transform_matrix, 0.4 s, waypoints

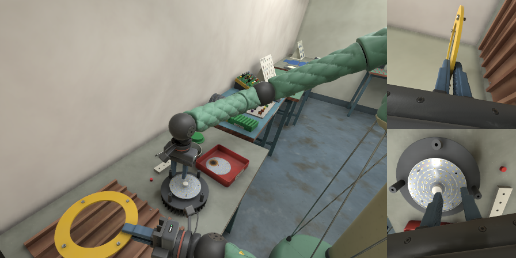R 860 1 109, -1 0 -100, 94 -35 -1, 32. L 963 273 174, 98 -19 -1, -1 0 -100, 7. Base. Camera 841 551 658, -2 -85 -53, -100 -3 9
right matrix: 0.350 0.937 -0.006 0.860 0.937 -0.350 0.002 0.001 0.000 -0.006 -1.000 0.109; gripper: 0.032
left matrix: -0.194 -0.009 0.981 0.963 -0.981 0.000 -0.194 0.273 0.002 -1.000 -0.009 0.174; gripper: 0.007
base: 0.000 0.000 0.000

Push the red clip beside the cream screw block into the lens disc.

right matrix: 0.314 0.950 -0.003 0.949 0.950 -0.314 0.001 -0.039 0.000 -0.003 -1.000 0.104; gripper: 0.028
left matrix: -0.194 -0.001 0.981 0.963 -0.981 0.000 -0.194 0.273 0.000 -1.000 -0.001 0.175; gripper: 0.000
